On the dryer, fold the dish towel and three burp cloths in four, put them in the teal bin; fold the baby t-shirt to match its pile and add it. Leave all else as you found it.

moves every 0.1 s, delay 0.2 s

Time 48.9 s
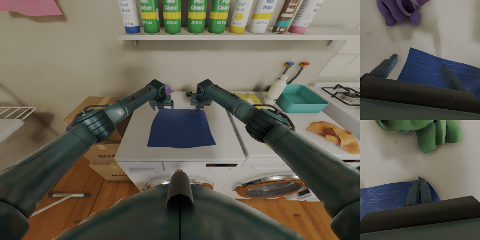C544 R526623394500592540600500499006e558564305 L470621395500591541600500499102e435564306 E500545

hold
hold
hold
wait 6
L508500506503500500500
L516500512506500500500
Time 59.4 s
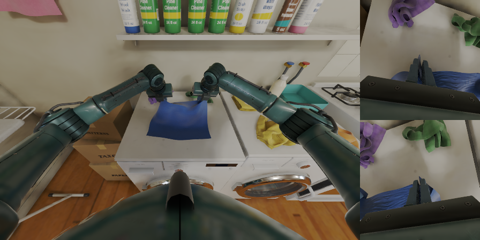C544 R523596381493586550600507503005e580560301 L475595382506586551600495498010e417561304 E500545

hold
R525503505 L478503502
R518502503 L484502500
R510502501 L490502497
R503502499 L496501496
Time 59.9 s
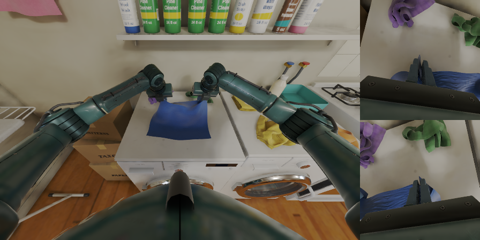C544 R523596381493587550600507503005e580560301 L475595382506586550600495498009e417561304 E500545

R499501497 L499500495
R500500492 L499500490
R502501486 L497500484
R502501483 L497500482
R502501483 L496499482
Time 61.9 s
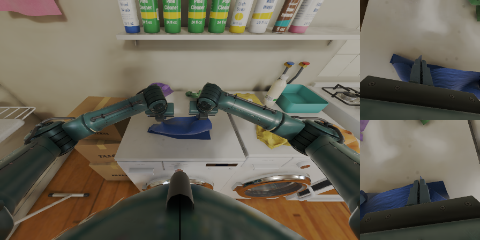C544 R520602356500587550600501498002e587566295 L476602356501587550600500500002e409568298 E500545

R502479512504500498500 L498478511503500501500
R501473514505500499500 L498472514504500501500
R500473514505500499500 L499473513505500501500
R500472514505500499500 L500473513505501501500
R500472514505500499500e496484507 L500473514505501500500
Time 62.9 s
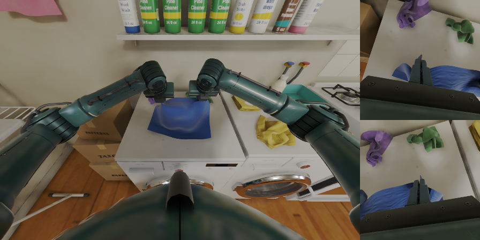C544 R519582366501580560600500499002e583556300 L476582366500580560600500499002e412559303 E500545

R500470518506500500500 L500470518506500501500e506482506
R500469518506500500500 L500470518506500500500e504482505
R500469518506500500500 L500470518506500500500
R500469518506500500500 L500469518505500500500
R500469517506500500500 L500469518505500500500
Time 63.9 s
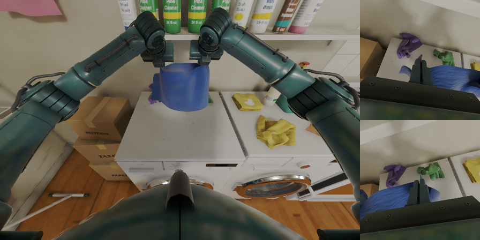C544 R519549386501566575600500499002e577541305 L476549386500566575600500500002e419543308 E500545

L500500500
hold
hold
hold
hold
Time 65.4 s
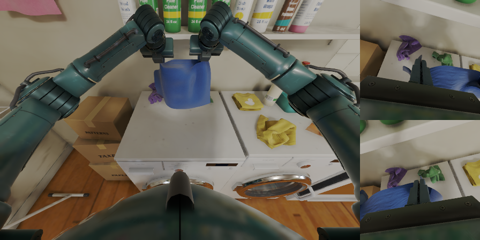C544 R519546387501564576600500499002e576540305 L476546387500565576600500500002e419542308 E500545

hold
hold
hold
hold
hold
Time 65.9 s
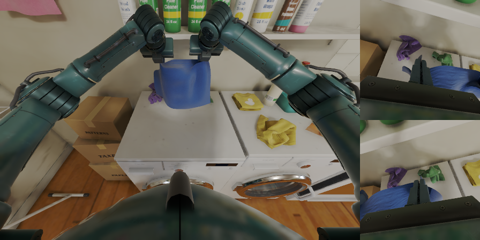C544 R519546387501564577600500499002e576540305 L476546387500565576600500500002e419542308 E500545

hold
hold
hold
hold
hold
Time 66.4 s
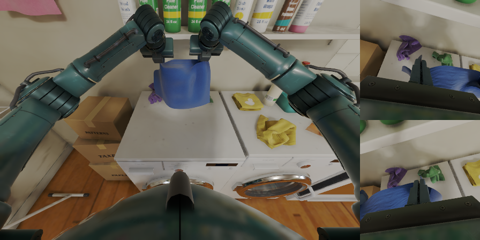C544 R519546387501564577600500499002e576540305 L476546387500565576600500500002e419542308 E500545

hold
hold
R500513499502500500500 L500513499503501500500
R501527499505500500500 L500525499506501500500
R501534499506500500500 L500532499507500500500
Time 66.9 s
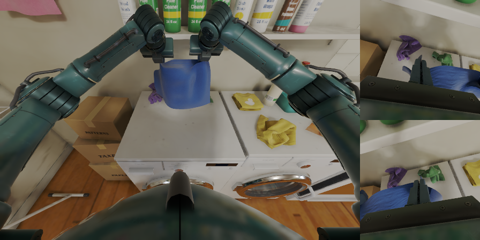C544 R519546387501564577600500499002e576540305 L476546387500565576600500500002e419542308 E500545

R501532499507500500500 L500530499507500500500e488519493
R501532499507500500500 L500530498507501500500
R500531497506500500500 L499529498506501500500
R501526493 L499525493503500500500
R501518488 L499518488
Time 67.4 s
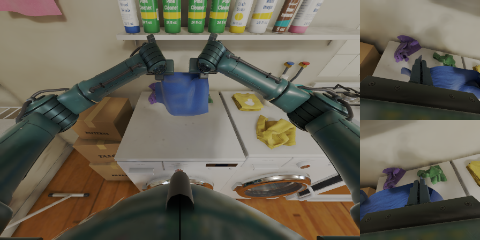C544 R519562386501556583600500499002e581551303 L476561387501555583600500499002e414553305 E500545

R501514485 L499514484
R501515484 L499514484
R501516484 L499515484
R501515485 L499515484
R501515485 L499515484
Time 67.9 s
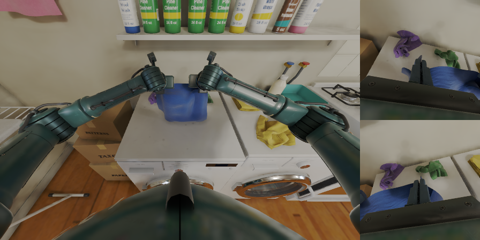C544 R519573380501553585600500499002e585558299 L476572381501553585600500499002e410560302 E500545

R501515485 L499515484e494506495
R501515485 L499515484e493505495
R501515485e505505495 L499514485
R501515485 L499515485
R501514486 L499514485
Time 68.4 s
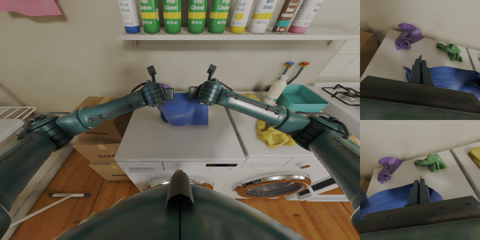C544 R519580371500553585600501499002e588563296 L476580372501553585600500499002e407564299 E500545

R501510491 L499509490
hold
hold
hold
hold
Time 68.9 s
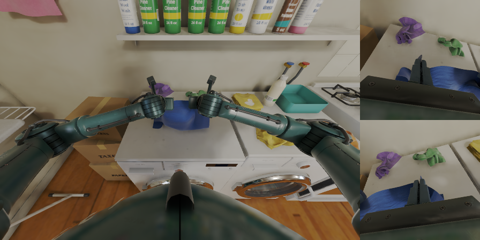C544 R519586366500553585600501499002e589566294 L476585366501553585600500499002e405568297 E500545

hold
hold
hold
hold
hold
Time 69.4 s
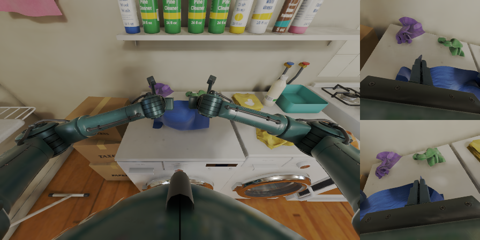C544 R519586366500553585600501499002e589566294 L476585366501553585600500499002e405568297 E500545

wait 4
R502509498496501499500 L499509498496500500500
R502519496492501499500 L499519496492500500500
R501525496490501499500 L499524495490500501500
R501525496489501499500 L500524495489500501500
R502524496489500499500 L500524495489500501500
R502524496489500499500e498501501 L499523496489500500500
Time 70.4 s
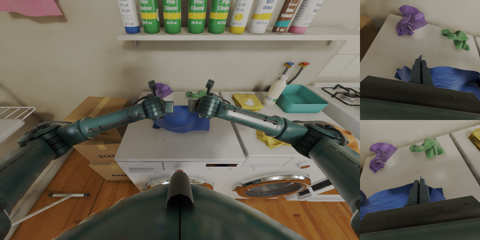C544 R519594364501562578600500498002e589568294 L476593365501562579600500499002e405569296 E500545

R502523500489500499500e496500503 L499522499489500500500
R501521503489501499500e493500504 L499520502488501501500e505498504
R501520505488501500500 L499520504488501501500e506496505
R501520505488500500500 L499519505488500500500
R502520505488500500500 L499519505487500500500
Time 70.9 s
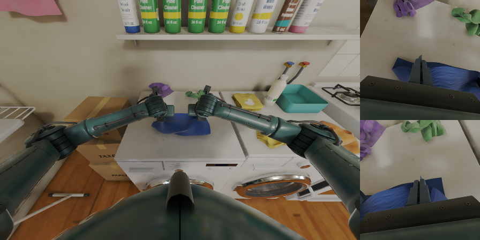C544 R519605363502576565600500498002e586569294 L476604364501576565600500498002e408571297 E500545

R502520505488500499500 L499518505487500501500
R501519505488500499500 L499518504488500501500
R501518505488500500500 L499517504489500500500
R501511503 L499511503493501500500
hold
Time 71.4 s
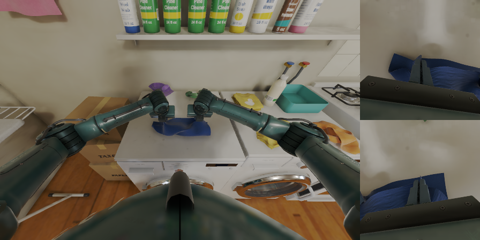C544 R519616365501588547600500498002e581569297 L476615366500588547600500499002e413571299 E500545

hold
R501500501499500499500
hold
hold
R502500500
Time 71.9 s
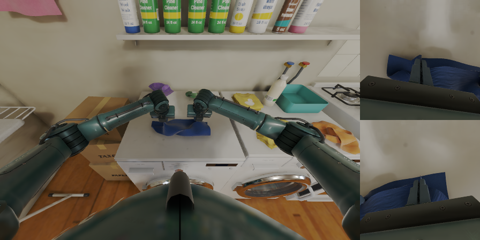C544 R519618366501591542600500498002e579570297 L476617366501590543600500498002e415571299 E500545

hold
R501503502 L500502502499500500500
R501507504498500499500 L500506503497500500500
R501510504497500499500 L500509504496500501500
R501511505496500500510 L500510505496500501510
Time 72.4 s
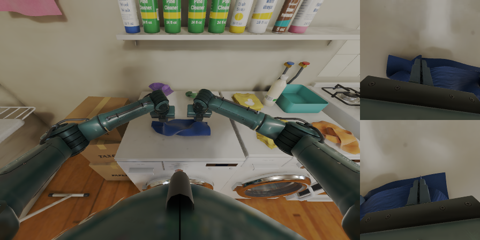C544 R519618366501591542600500498002e579570297 L476617367501591543600500499002e415571299 E500545

R501508504497499500509 L499507504498500500509
R501503502499499500513 L498503502499501499518
R502500500 L497501501
R504500500500500500520 L497500500500500500522
R503500500 L497500500
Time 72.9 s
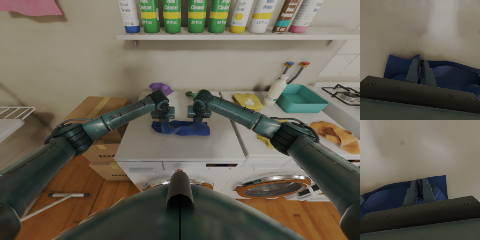C544 R520622368501593538600499498018e577570298 L475621368501593538600500498016e417572300 E500545

R503500500500500500514 L497500500500500500515
R503500500 L497499500
R504500500 L497499500
R505495500 L495496500
R506489500 L493490500
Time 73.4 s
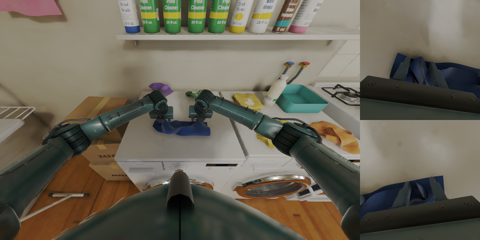C544 R522622368501593538600499498045e578570297 L474621368500593538600500498045e416572299 E500545

R508484500 L492486500
R508483499 L492485500
R508482500e508489501 L492485500
R508483500 L491484500
R508483500 L492485500
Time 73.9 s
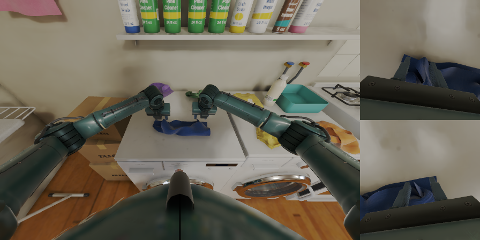C544 R526616367501593538600499498045e581568297 L470615368501593538600500498045e413570299 E500545

R509483500500500500511 L492485500500500500511
R512483496498500500500 L488484497498500501500
R517483490495500500518 L482483492495500500522
R522483487493500500500 L477483488494500500500
R523483486493500500514 L476484486493500500515e481488495
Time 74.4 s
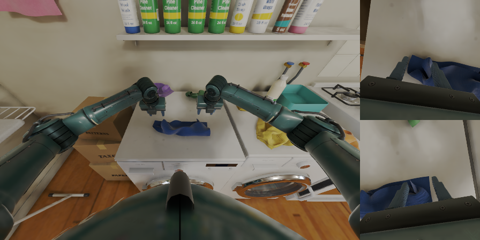C544 R531607366501593536600499498060e586564297 L465607367500593536600500498059e409566299 E500545

R524483486493500500500 L476483487493500501500
R524483486493500500514 L476483487492500501513
R523483487493500500500 L476483487492500500500
R523483487493500500500 L476484486493500500500
R517487490494500500500 L482487490495500500500
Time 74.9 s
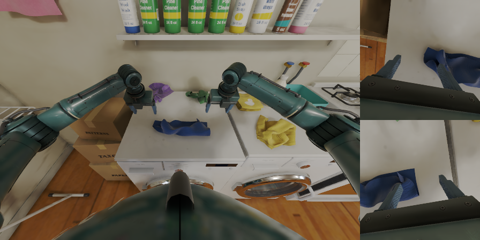C544 R542598359501597525600500498088e594559293 L453598361500597525600501498088e400561297 E500545

R508494495
hold
L500501500
R500500500500500500486
R492504503499497499500
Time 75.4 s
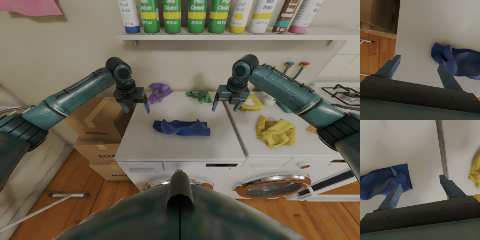C544 R549593355501598517600500498090e598557292 L446593357500598518600500498089e396558295 E500545

R480510509496492499478
R470515513494488499500
R468516513494486499482
R469515512495486499500e467498517
R469515513495487499482e465496516
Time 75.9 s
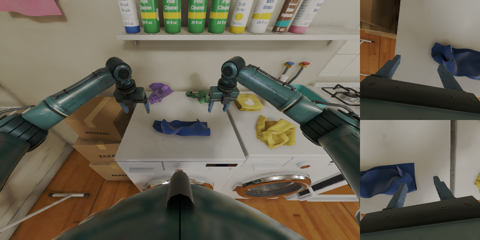C544 R540598359500599511599499511059e591557296 L446593357500598518600500498089e396558295 E500545

R469515513495487499500
R469516513494487499500
R477516510496490500500
R488518505
R497520501
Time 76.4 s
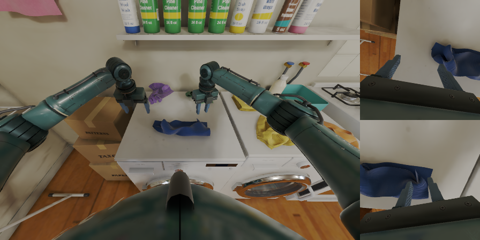C544 R524606366500600500594500534036e571556305 L446594357500598518600500498089e396558295 E500545

R500521500
R500516500
hold
R500501500
hold
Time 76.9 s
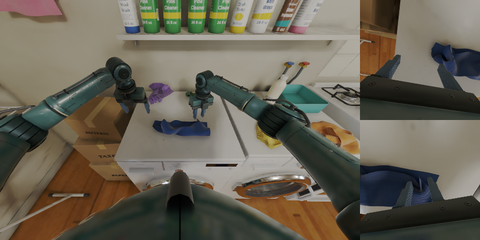C544 R522615366500600500593500536036e566560305 L446594357500598518600500498089e396558295 E500545

R500500500500500499492
R500503501
R499508502500500500488
R499512503
R499513503
R499512502
